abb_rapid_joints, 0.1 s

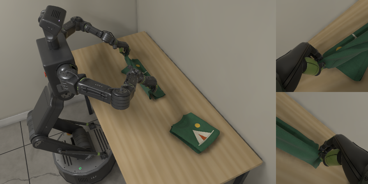R joints 94 56 -111 115 40 -56 79, 519 -224 102, 10 1 -99, 99 1 10, 0, tips 18 50 120, 22 60 126, 4 52 124, -12 51 122, -28 53 109. L joints 71 53 -83 117 36 -70 73, 508 190 101, 10 -1 -99, -99 -1 -10, 0, tips 15 -45 121, 16 -60 125, 3 -58 124, -12 -54 122, -28 -56 110. Torso joints 412. Base. Camera -6 -1287 1261, 27 65 -71, 91 -41 -3
T_ROB_R: MoveAbsJ [93.7,56.0,-111.1,114.5,39.9,-55.7,78.9], vmax, fine, tool0;
T_ROB_R: g_MoveTo 0.0;
T_ROB_R: Set_thumb [17.8,50.0,120.2];
T_ROB_R: Set_index [21.9,60.3,126.3];
T_ROB_R: Set_middle [3.6,52.4,123.7];
T_ROB_R: Set_ring [-12.4,51.1,121.8];
T_ROB_R: Set_little [-27.6,52.6,109.1];
T_ROB_L: MoveAbsJ [70.8,52.9,-83.4,117.1,35.5,-70.3,72.6], vmax, fine, tool0;
T_ROB_L: g_MoveTo 0.0;
T_ROB_L: Set_thumb [14.6,-45.4,121.1];
T_ROB_L: Set_index [16.3,-60.3,124.7];
T_ROB_L: Set_middle [3.2,-58.3,124.3];
T_ROB_L: Set_ring [-12.4,-54.0,121.6];
T_ROB_L: Set_little [-28.0,-55.6,109.6];
Set_torso [411.8];
Set_base [0.0,0.0,0.0];

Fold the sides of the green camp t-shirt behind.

T_ROB_R: MoveAbsJ [90.1,57.7,-111.2,118.4,31.3,-56.9,84.1], vmax, fine, tool0;
T_ROB_R: Set_thumb [21.5,79.1,100.6];
T_ROB_R: Set_index [19.5,32.7,113.8];
T_ROB_R: Set_middle [4.6,44.4,119.4];
T_ROB_R: Set_ring [-12.4,51.9,121.8];
T_ROB_R: Set_little [-27.5,52.5,109.1];
T_ROB_L: MoveAbsJ [67.5,54.4,-84.4,120.8,28.8,-70.2,76.5], vmax, fine, tool0;
T_ROB_L: Set_thumb [21.0,-78.3,100.2];
T_ROB_L: Set_index [20.2,-36.2,113.9];
T_ROB_L: Set_middle [4.2,-48.0,119.9];
T_ROB_L: Set_ring [-12.4,-53.9,121.7];
T_ROB_L: Set_little [-27.9,-55.5,109.6];
Set_base [0.0,-0.1,0.0];
